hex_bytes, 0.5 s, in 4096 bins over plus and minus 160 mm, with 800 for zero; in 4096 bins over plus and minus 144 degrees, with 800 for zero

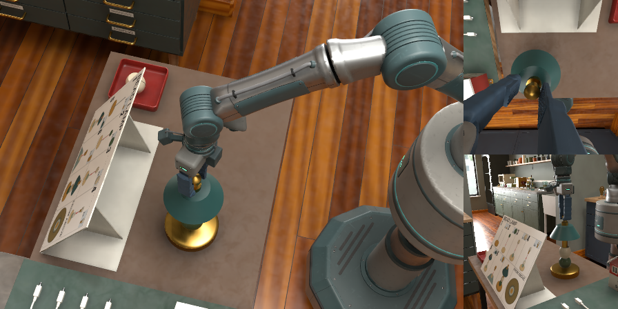R 29 1210 608, 1 100 0, 50 0 87, 37. Base. Camera 2241, 7 88 48, 100 -8 0

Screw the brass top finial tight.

81A7F880680180479EC4D800800800
